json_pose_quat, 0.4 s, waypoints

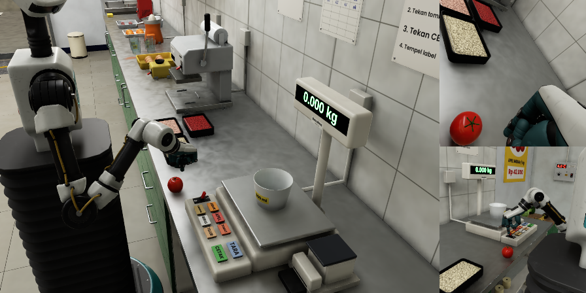R 376 -207 119, 7 3 -100, 75 65 7, 0, tips 21 44 81, 17 48 125, 6 44 75, -10 40 66, -23 39 60. Camera 154 -1272 819, 28 82 -49, 95 -32 0
{"arm": {"position": [0.376, -0.207, 0.119], "rotation": [0.024, 0.415, 0.909, 0.027], "gripper": 0.000, "thumb": [0.021, 0.044, 0.081], "index": [0.017, 0.048, 0.125], "middle": [0.006, 0.044, 0.075], "ring": [-0.010, 0.040, 0.066], "little": [-0.023, 0.039, 0.060]}}

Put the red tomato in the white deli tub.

{"arm": {"position": [0.351, -0.168, 0.097], "rotation": [0.010, 0.343, 0.939, 0.025], "thumb": [0.021, 0.044, 0.080], "ring": [-0.010, 0.041, 0.067], "little": [-0.022, 0.039, 0.060]}}
